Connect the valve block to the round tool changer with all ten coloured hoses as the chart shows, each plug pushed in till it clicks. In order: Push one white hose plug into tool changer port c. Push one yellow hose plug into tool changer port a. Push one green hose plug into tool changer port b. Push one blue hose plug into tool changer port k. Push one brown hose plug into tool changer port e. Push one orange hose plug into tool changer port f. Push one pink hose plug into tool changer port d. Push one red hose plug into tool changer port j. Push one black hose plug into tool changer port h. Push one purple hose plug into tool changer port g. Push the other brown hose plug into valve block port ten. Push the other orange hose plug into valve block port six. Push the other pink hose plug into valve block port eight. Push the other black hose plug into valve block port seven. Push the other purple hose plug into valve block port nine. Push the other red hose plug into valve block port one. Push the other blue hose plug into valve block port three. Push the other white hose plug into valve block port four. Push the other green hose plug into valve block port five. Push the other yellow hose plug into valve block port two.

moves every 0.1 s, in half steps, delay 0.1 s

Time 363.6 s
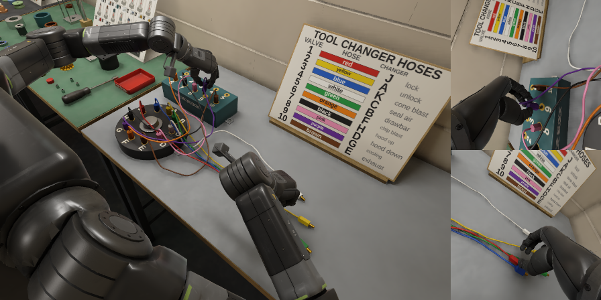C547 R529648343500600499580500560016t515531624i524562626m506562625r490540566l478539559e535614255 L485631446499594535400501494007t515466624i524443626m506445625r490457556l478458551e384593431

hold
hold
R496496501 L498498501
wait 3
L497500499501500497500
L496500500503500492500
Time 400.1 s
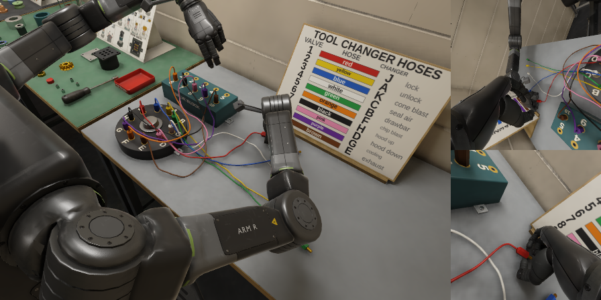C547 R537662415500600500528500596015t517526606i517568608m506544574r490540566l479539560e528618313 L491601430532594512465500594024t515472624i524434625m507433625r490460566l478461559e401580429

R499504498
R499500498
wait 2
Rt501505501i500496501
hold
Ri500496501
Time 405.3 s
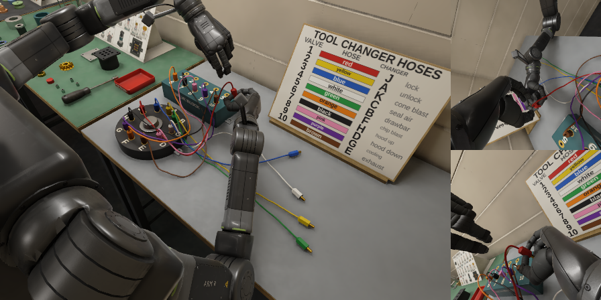C547 R505623422444513582582496557003t517534606i518559608m506545563r490543556l478542551e498652298 L496602419529594518447500585025t515473624i524433625m507432625r490460566l478461559e400580429

R486488501513508516500e456516509
R491490499509506512500
hold
hold
R499498498
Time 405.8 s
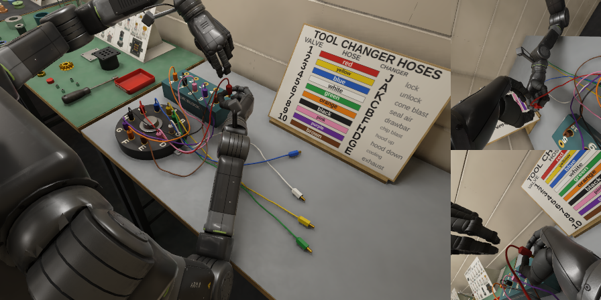C547 R502621422447500585585500553003t517534606i518559608m506545563r490543556l478542551e491654299 L496602419529594518447500585025t515473624i524433625m507432625r490460566l478461559e400580429

hold
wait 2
Rt502507497i502490494
hold
hold
L504504494
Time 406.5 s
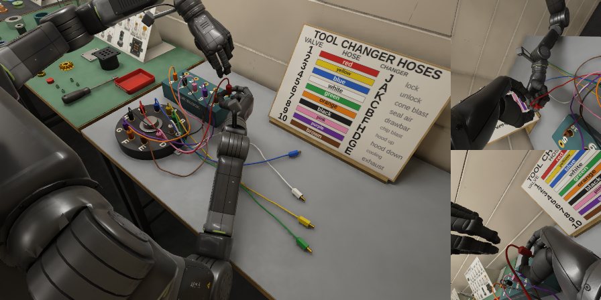C547 R502621423447500585585500553003t518534606i518558607m506545563r490543556l478542551e491654299 L496602419529594518447500585025t515473624i524433625m507432625r490460566l478461559e400580430

L510512494
L520526492
L526532494502500499500
L524534495
L516530498
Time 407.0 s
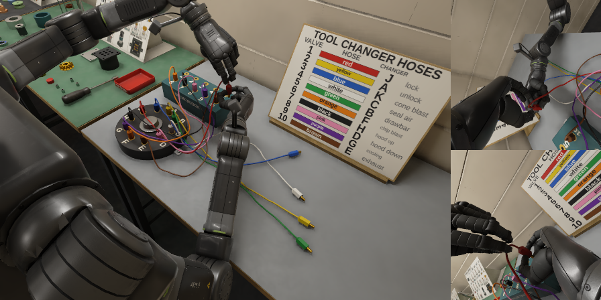C547 R502621423447500585585500553003t518534606i518558607m506545563r490543556l478542551e491654299 L501609418529594519447500585025t515473624i524433625m507432625r490460566l478461559e403583428

L512528502
L510526503
L507522501
L504518500
hold
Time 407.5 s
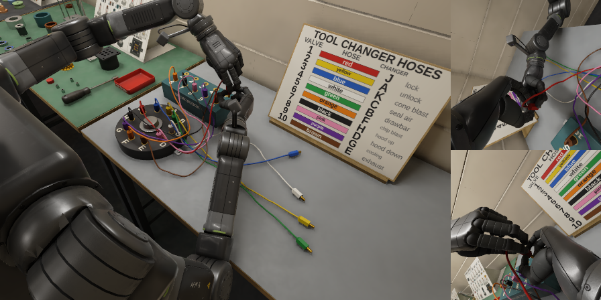C547 R502621423447500585585500553003t518534606i518558607m506545563r490543556l478542551e491654299 L503615419529594518447500585025t515473624i524433625m507432625r490460566l478461559e405586428

L500502500
hold
Lt500495500i500505500m500505500
hold
Lt500495500i500505500m500505500
Lt500501500i500505500m500505500
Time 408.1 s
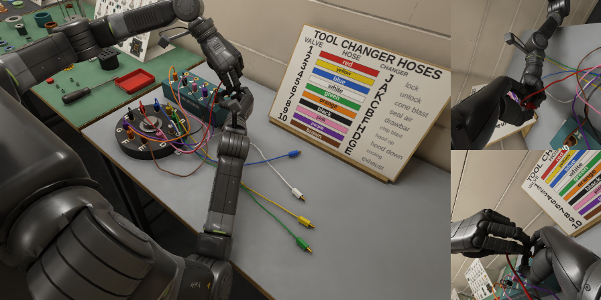C547 R502621423447500585585500553003t518534606i518558607m506545563r490543556l478542551e491654299 L503615419529594519447500585017t515469625i524438625m507437625r490460566l478461559e405587428

Lt500501500i500505500m500505500
Li500506500m500505500
Li500506500m500505500
Li500506500m500505500
Li500501500m500506500
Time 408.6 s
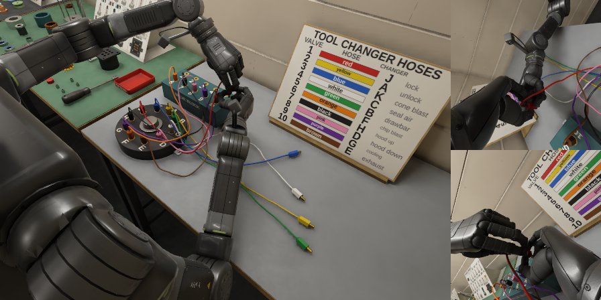C547 R502621423447500585585500553003t518534606i518558607m506545563r490543556l478542551e491654299 L504615419529594519447500585011t515472625i525445626m507445626r490460566l478461559e405587428

Lt500495499i499503499m499502499
Lt501487497i498505498m499503498r500499498l501500499
Lt501484496i498507498m499504497r500500497l501499497
Lt501486496i498507497
Li498509497m500507497r500500497l501500497
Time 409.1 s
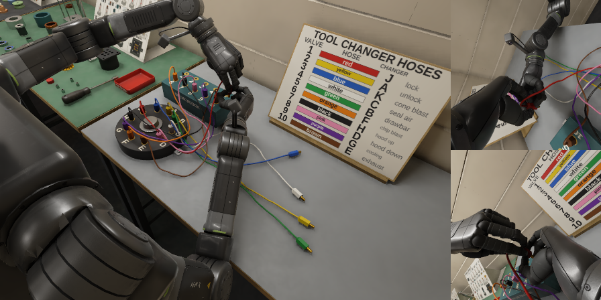C547 R502621423447500585585500553003t518534606i518558607m506545563r490543556l478542551e491654299 L503615419529594519447500585009t515469624i524445626m506445626r490460563l479460557e405587428

Lr500500497l500500498
Lt501486496l500500498
Lr500500497l500500498
Rt500505498i501492496 Ll500499498
Rt500502500i500497499 Lr500499497l500499498
Rt500499500i500501500 Ll500499498
Rt500499500
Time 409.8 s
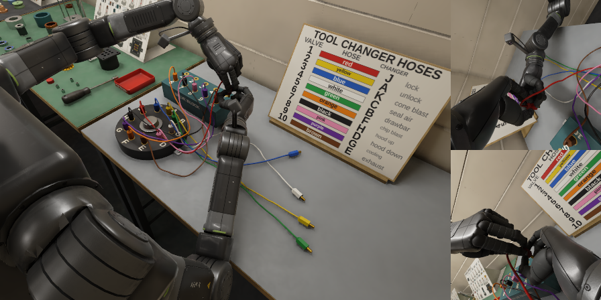C547 R502621423447500585585500553004t517533606i518559608m506545563r490543556l478542551e491654299 L503615419529594519447500585008t515469624i524446626m507445626r491459558l479459553e405587428

Rt500498499i500501499 Lr499499499l500499499
Rt501497500i500502500
Rt500494500i499506499m500500502r500499501l500499501
Rt499491499i498513499m500499506r500499502l501498503 Lm499507496r500499499
Rt499492500i499510500m500498507r500499505l500498505
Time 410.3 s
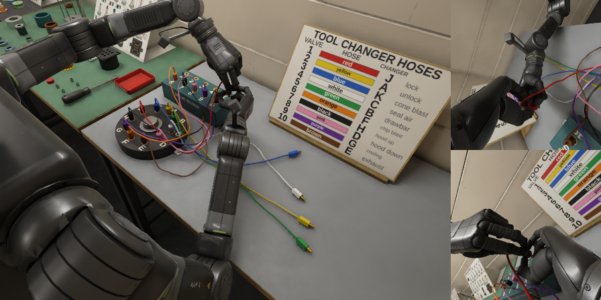C547 R502621423447500585585500553015t517526606i517567607m506544565r490542557l478541552e491654299 L503615419529594519447500585008t515469624i524446626m507445626r490458557l478458551e405587428

Rm500499507r500499504
Rm500500505r500499506
Rm500501504r500499505l501500502
Rm500500502r500499505
Rr500500502l500500502
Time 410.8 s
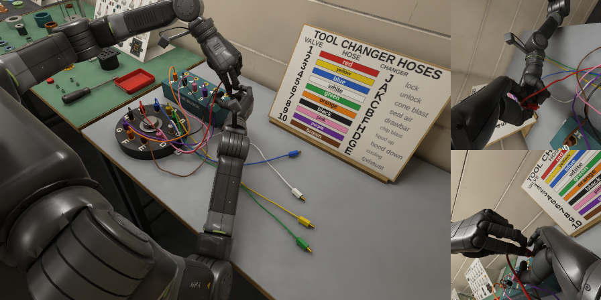C547 R502621423447500585585500553022t517522606i517573608m506544573r490540564l479539557e491654299 L504615419529594519447500585008t514469624i524446626m506445625r490458556l478458551e405587428

Rr500500501l500500502
hold
R501498497 L499496498
R506498489 L499488498
R513500478m500500501 L499476498
R521502461l500500501 L497466499
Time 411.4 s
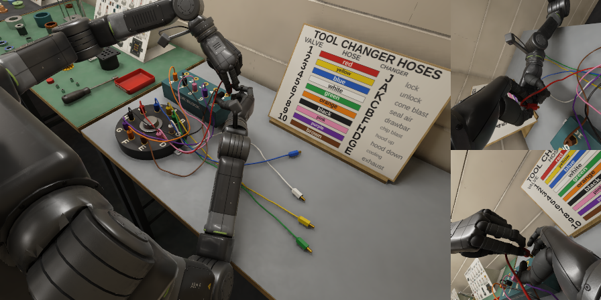C547 R503621421447500585585500553022t517522606i517573608m506543574r490540566l479539559e492654297 L504613419529594519447500585008t514469624i524446626m506445625r490458556l478458551e405586428

R528504452499498498500 L494462502500496500500
R533506454499494492500 L487470516500490500500e485478506
R535508464495488483500 L478482532500482500500
R536508477494482474500 L467496552498474501500
R535508484492478469500t500502500i500497500 L458504566498466501500
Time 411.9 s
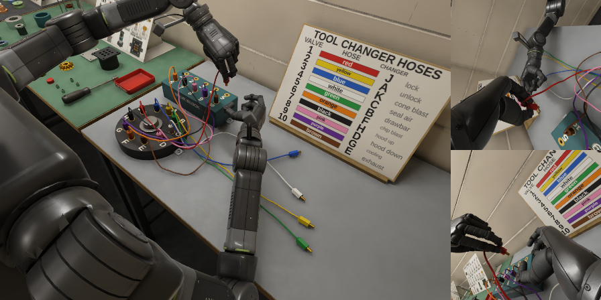C547 R511623412442508581581493559022t517522606i517573608m506543575r490540566l478539560e509648285 L500608425527594521438500578008t514469624i524446626m506445625r490458556l478458551e401582429

R534510489491476467500t500501500i500499500 L452508575498462501500
R532510489491476467500t500504500i500496499m500500498r500500499l501500499 L452508575498462501500
R532510489491480471500i500497500m500500499r499500500l501500500e605370488 L457506565498466501500
R532508487492484475500i501497499l500500499 L464504555501472502500
R524506490493486477500t500500501i500499501m500500501r500500501l500500501 L468504549501474502500t502485496r500499499
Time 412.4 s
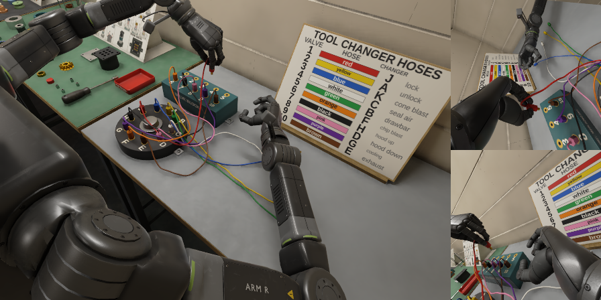C547 R520628409433531568564479574015t517526606i517568607m506543574r490540566l479539559e536621280 L489610444518595527417500555007t515469624i524447626m506446625r490458556l478458551e389583431

R522506491492482475500t500499500i500498500l500499500 L463506558501470502500t502484495e467494503
R527506491493478471500t500504499i500495499m500500498r500500498l500500498 L456508567498464501500i498508497m500507497e465494503
R529508491491476467500t500501500i500501500m500501500r500501500l501500500 L451508576500462500500e462496502
R530510490491476467500i500502500m500500501r500500501 L451508578500462500500m499508496e466498501
R530510490491476467500r500500501l500500501 L451508578501462502500t501484495i498509496m499509496e472496500
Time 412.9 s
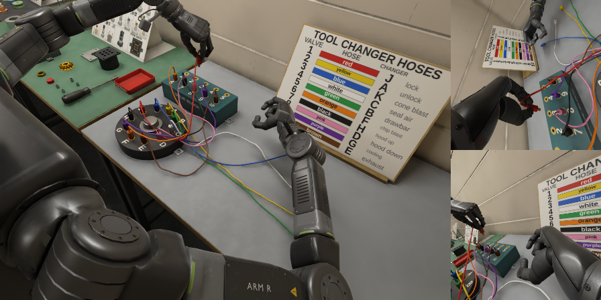C547 R526631406432550554546471584014t517527606i517567607m506544574r490540566l479539559e535621283 L479612459510595530405500531006t515467624i524447626m507446625r490457556l478458551e380582432

R530510488491476467500 L453508577499460503500e476496499
R532510487490476465500 L453508577498460501500t501483495
R532510489490478465500 L454510574500462500500m499509496
R530512490490478465500 L460526561501470502500
R529512491491478467500 L471544542501478502500
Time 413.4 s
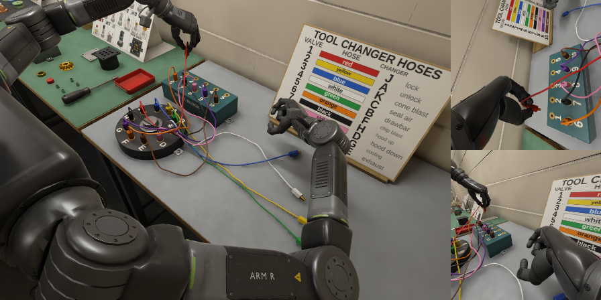C547 R534635403441572536519469593015t517526607i517568607m506543575r490540566l478539560e537617289 L468616478499595531400499499005t515467624i524448625m506446625r490457556l478458551e376582432

R528510489491476467500 L483560522500488500500
R530512488490476465500 L492564507500494500500
R530512488490476465500 L497554499
R530512488490478465500 L500536494
R530512488491478467500 L498518494
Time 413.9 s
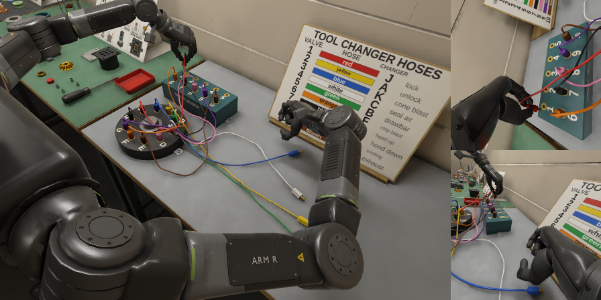C547 R543639400461590518490476597015t517526607i517568607m506543575r490540566l478539560e539611296 L465630481496595530400498494005t514467624i524448625m506446626r490457556l478458551e374588431

R528512489491478467500 L499506496
R528512489491476467500e504468526 L499500498
R528514489490476465500
R528512489490476465500
R525516488490478465500
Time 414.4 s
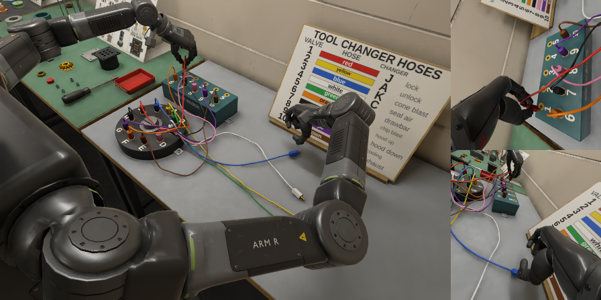C547 R551644397486599505465490593015t517526607i517568607m506543575r490540566l478539560e540604301 L465631481496595530400498494005t514467624i524448625m506446626r490457556l478458551e374588431

R523522489493480471500
R520534490493484477500
R510536494495490487500
R503532497
R499520498
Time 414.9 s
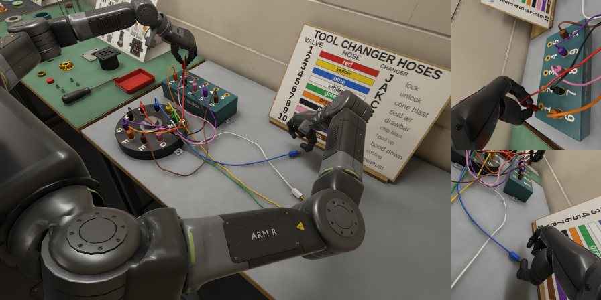C547 R555651395499600500456500590015t517526607i517568607m506543575r490540566l478539560e539604304 L465631481496595530400498494005t514467624i524448625m506446626r490457556l478458551e374588431

hold
hold
hold
L499498498500500496500
L499500496501500491500
L496502495502500484500
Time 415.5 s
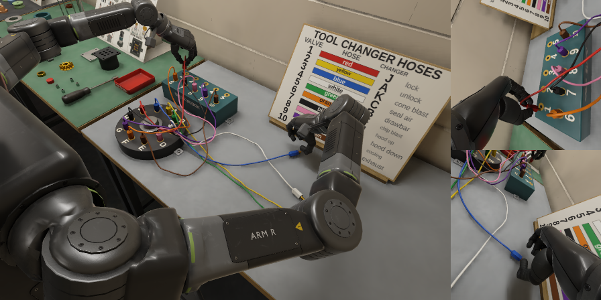C547 R555652395499600500456500590015t517526607i517568607m506543575r490540566l478539560e539604304 L466631481498595530400500494005t514467624i524448625m506446626r490457556l478458551e373589431

L496504495503500480500t502483494i498508497m499510495
L495506498503500481500
L499504498501500487500
L501504502
L503508501
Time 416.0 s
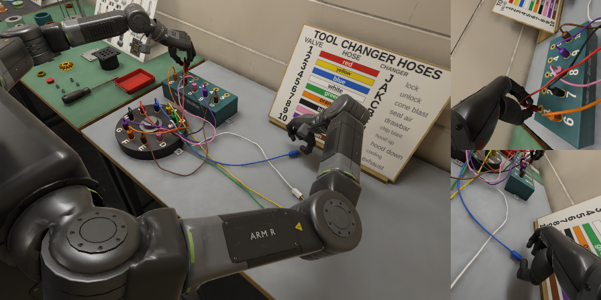C547 R555652395499600500456500590015t517526607i517568607m506543575r490540566l478539560e539604304 L466633481511594532401513494005t515467624i524448625m505446625r490457556l478458551e367592430

L502510499
L501510497
L499506496
hold
L497502499
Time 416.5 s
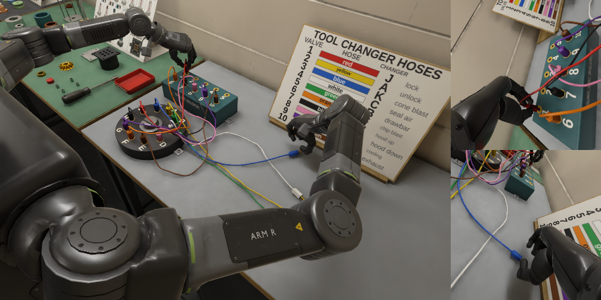C547 R555652395499600500456500590015t517526607i517568607m506543575r490540566l478539560e539604304 L466634481511594532401514494005t515467624i524448625m505446625r490457556l478458551e368593430

Le500496500
hold
hold
hold
R499506498501504497500 L497506499
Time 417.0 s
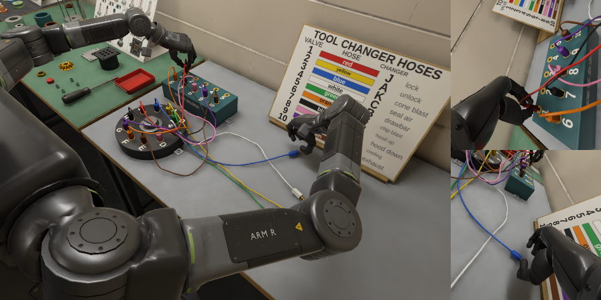C547 R555652395499600500456500590015t517526607i517568607m506543575r490540566l478539560e539604304 L466634481511594532401514494005t515467624i524448625m505446625r490457556l478458551e368592430

R499514498501508497500 L497510499
R501528497500512500500 L497516497
R503534501500516500500 L497520499
R501538502500514500500 L497524499
R498532501501508497500 L497530499
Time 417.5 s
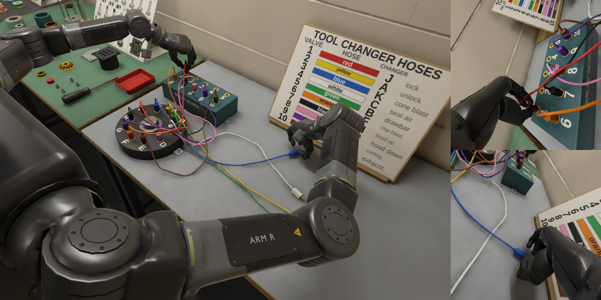C547 R556660396500600500466500594015t517526607i517568607m506543575r490540566l478539560e538608303 L466636481512594533401515494004t514467624i524449625m505446625r490457556l478458551e368593430

R500526500 L497532499
R500520500500502500500 L496534500499500503500
R501512502 Lt503482494m500508496
hold
L497520499
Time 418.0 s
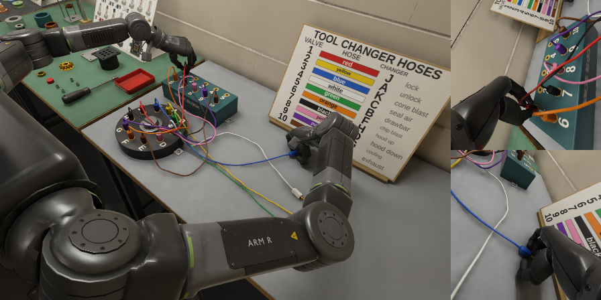C547 R556663395500600500467500594015t517526606i517568607m506543575r490540566l478539560e537610303 L466637481512594533401515494004t514467624i524450625m505446625r490457556l478458551e368594430

L497516499
L498512501
L498508501
Ri500500501
L497508499
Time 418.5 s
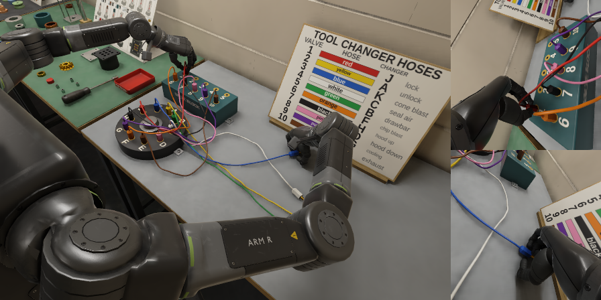C547 R556663396500600500467500594015t517526607i518568607m506543575r490540566l478539560e537610303 L466637481511594533401514494005t514467624i524449625m505446625r490457556l478458551e368594430

Rt500499500
hold
Ri499500501
Rt500505500i500495500 L497502499
L497492499
Ri501495500 L499486498
Ri501495501
Rt500502500 L499488498
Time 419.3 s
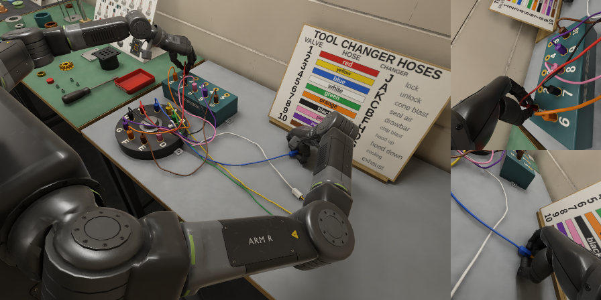C547 R556663396500600500467500594007t517530607i518561608m506543575r490540566l478539560e537610303 L466637481510594532401513494004t515467624i524449625m506446625r490457556l478458551e368593430

Ri500495500
Rt501500499i500499499 Lt501483495i497509496
Rt501503498i501496498m500500498r500500498l501500499
Rt501507496i501493496m500500497r500500497l501500497
Rt500508496i501492496m500500497r500500497
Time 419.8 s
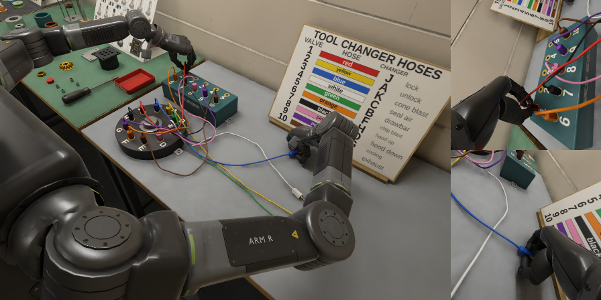C547 R556663396500600500467500594005t518532606i519559607m506543573r490540564l479539558e537610302 L465636481511594532401513494004t515466624i524449625m506446625r490457556l478458551e367593430

Rt500508497i501491497m500500497r500500497l501500497
Rm500500497r500500497l501501497
Rm500500497r500500497
Ri502491496m500500497r500500497l500500498
Rt501508496m500500497r500501497l500500498 Lt500484494i498508497m500510495
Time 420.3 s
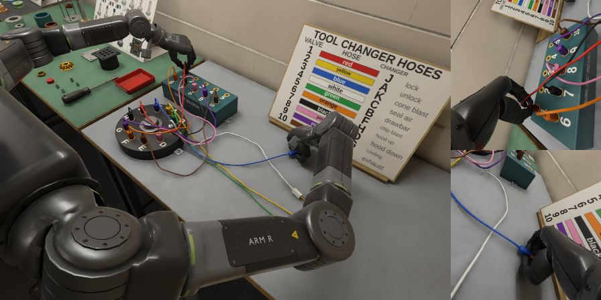C547 R556663396500600500467500594003t517533606i519559608m506543568r490540559l479540554e537610302 L466635481511594532401514494000t515461623i523453624m505449624r490457556l478458551e367593430

Lt501494498i499502500m500504499r500500501
Rm500500497r500501498l500501498 Lt501497499i500500501m500502500r500501502l500501501
R497494499 L499500498t500498499i500498500m500499500
R496486500 L499498498t500503500i502490502m501493500r500503503l500500503
R494474502m500501498r499501499l500501499 Lt500509501i501485502m501486501r500502506l501501503
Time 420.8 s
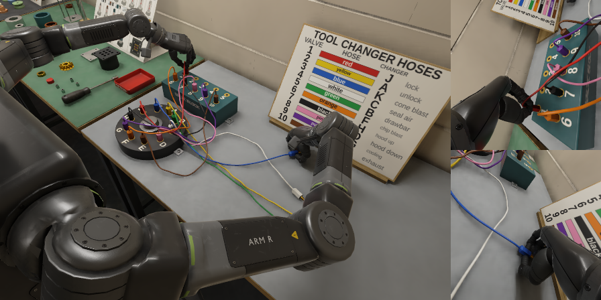C547 R555663396500600500467500594003t518533606i519559608m506543564r490541557l479541552e537610302 L466635481511594532401514494000t516462623i523450625m506447624r490459558l478459553e367593430

R490466502 L499496496t499511501i501483501m500485501r500501505l501502506
R483454505501502502500 Lt499510501i500488500r500500503
R471442507502504506500m500501500r500502499e511478496 Lt500505500i500494499r500500502l500501504
R466442511505508513500 Lm500499500r500500502
R468456511509514522500 L499498498r500500502
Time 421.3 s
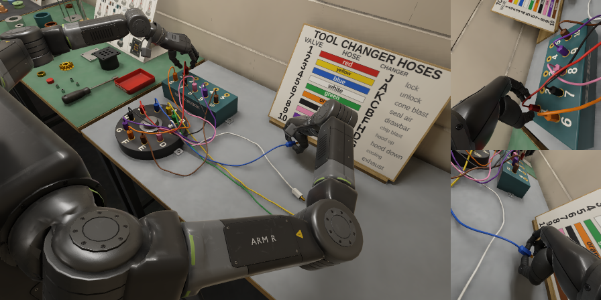C547 R549651398495600502470496595004t518533606i519559608m506545563r490543556l478541551e540606301 L465635481511594532401514494026t515474624i524433625m506433625r490460564l479461559e367593430

R473470509510518530500 Lr500500502
R477476507511522534500
R477476507511522534500 L501492497
R474478506511522532500 L499480498
R475478508511520532500 L499460496
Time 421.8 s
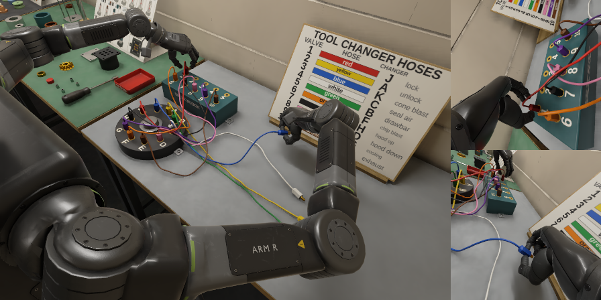C547 R543645401472595513489483598004t518533606i519559608m506545563r490543556l478541551e539609297 L466634481511594532401513494026t515474624i524433625m506433625r490460566l479461560e367592430

R475478508513520532500 L500442494500502500500e501474504
R475478508513522533500 L508434482501508502500e503472503
R474478506511522532500 L517436463503520501500e509474505
R474480506511522532500 L528448439503530503500
R474480506511520532500 L533456426504536505500
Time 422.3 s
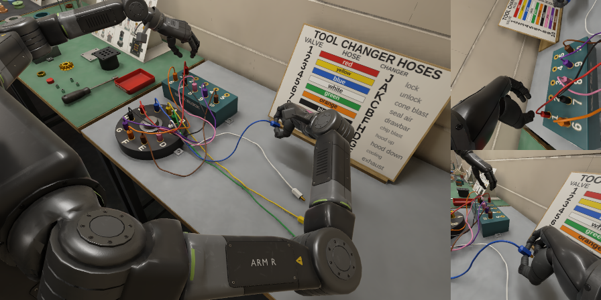C547 R536640404450581531515473595004t518533606i519559608m506545563r490543556l478541551e538615292 L469619473514594532401512508026t515474624i524433625m506433625r490460566l479461560e368587431

R474480506513522533500 L537460421502540506500
R474480506511522534500 L539464420501540504500
R473480507511522534500e494516479 L538464418503542503500
R471478507511520532500 L538464418503542503500
R471480507513520532500 L538464418504542505500
